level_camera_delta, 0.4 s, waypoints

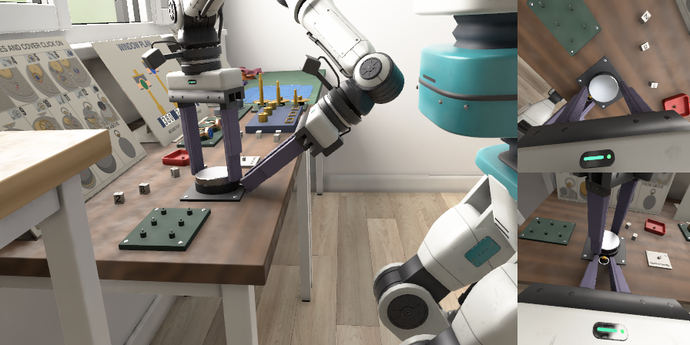R -26 252 749, -78 61 13, 16 0 99, 24. L -87 236 759, 4 100 -1, -78 4 63, 77. Base. Camera 272, -2 31 95, 100 6 0

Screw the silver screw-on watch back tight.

R500500500500500500490 L500500500500500500483 B500500500
